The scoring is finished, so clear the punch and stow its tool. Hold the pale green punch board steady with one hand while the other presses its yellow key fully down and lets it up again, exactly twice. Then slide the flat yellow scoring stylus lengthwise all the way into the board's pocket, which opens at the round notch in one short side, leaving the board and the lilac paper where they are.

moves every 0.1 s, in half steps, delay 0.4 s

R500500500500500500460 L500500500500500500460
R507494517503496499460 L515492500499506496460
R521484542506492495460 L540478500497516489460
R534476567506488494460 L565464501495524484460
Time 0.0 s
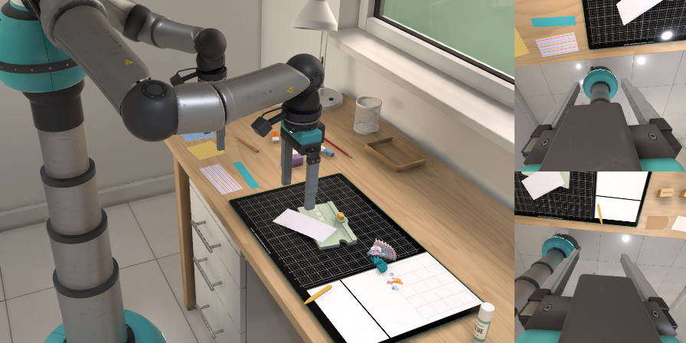C531 R524656486500600499542499409080e467595450 L479672570501600500543500410080e430616618

R541470586506484494460 L581454502495526482460
R544468593509484492460 L587450502496526480460
R546466596509484492461 L589448502496528480461
R544466595507484492500 L587448502498528479500
R546466596507486492500 L588448500499526477500
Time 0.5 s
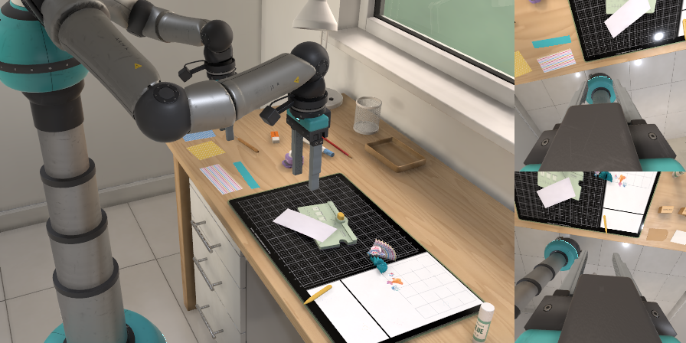C531 R530651499504600504550501414039e473600459 L491665571511599497528494404039e434612618

R546466596509486490500 L587448502501526477500
R544466595507484490500 L589448502501526477500
R544466595507484490500 L589448502501526477500
R545466598507486490500 L587448502503524478500
R546466596507486490500 L587446502505524476500
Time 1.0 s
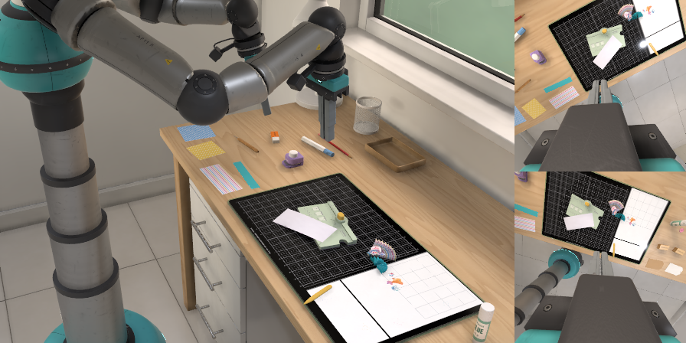C531 R543642526510599512562503422000e485601479 L516651571529595490500489401000e442602615

R544464595507484490500 L587446502506524475500
R538470581505486489500 L575454502505522476500
R527478561505490491500 L556466501504518480500
R517488534504494495500 L534480500504510489500
R509494513 L513492500
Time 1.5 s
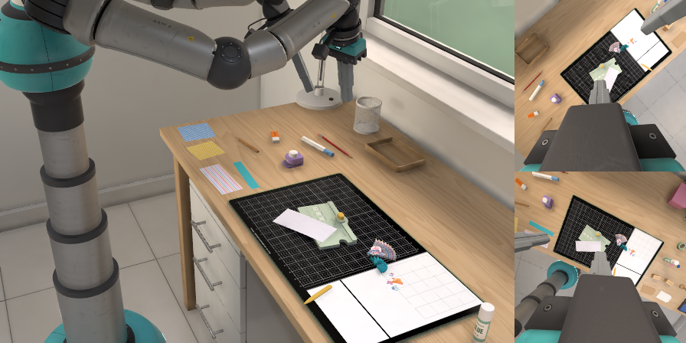C531 R555633552517596521573502432000e492593502 L540636571545588484475495403000e450591607

L502500501501500498500
hold
R498502499
R499504497 L500502500
R501508498e499508496 L500508500e501502504
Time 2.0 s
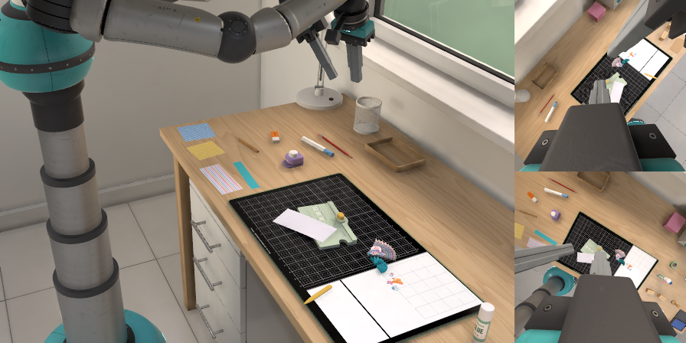C531 R559629560519595524577500436000e493588510 L548632571551584482466500406000e453588603

R500514500e501516498 L500516500e501510504
R499522502e500524500 L499522502e499522502
R499530502e500530500 L500528500e500530500
R500538500e500538500 L500538500e500538500
R500544500e500544500 L500544500e500544500
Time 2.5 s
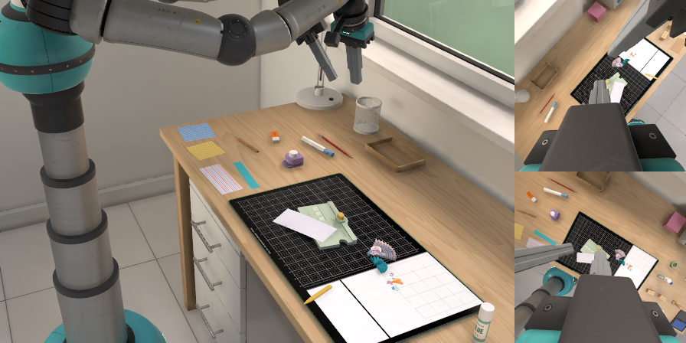C531 R559631560520595524577500436000e493590509 L548634572551584482467500406000e453589604

R500550500e498548499 L501550498e501546498
R500554500e498550499 L500554500e499548497
R502548501e498546499 L500548500e499546497
R502544501e500544500 L500544500e500544500
R500544500e501544498 L500546500e500544500
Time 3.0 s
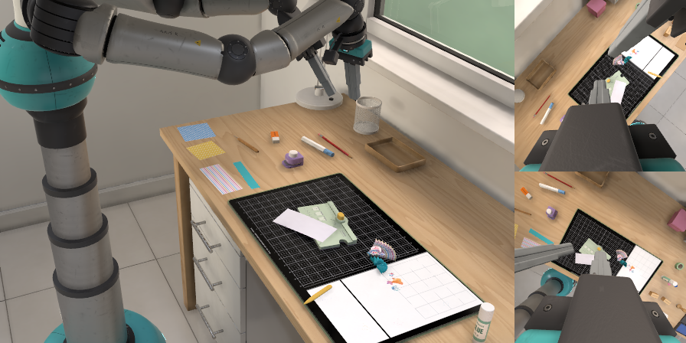C531 R559642560519595524577500436000e493601509 L548644572551584482466500406000e453600604

R500544500e501546498 L500544500e500544500
R500542500e501544498 L500542500e500544500
R500542500e500544500 L500542500e500544500
R500544500e500546500 L500544500e500544500
R500546500e500546500 L500546500e500544500
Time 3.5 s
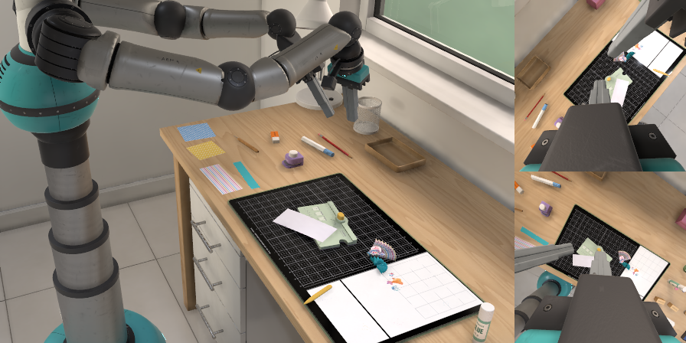C531 R559656560520595524577500436000e493613509 L548658572551584482466500406000e453612603

R500546500e499546497 L500546500e500544500
R500546500e499546497 L500546500e500546500
R500546500e500546500 L500546500e500546500
R500546500e500546500 L500546500e500546500
R500546500e500546500 L500544500e500546500
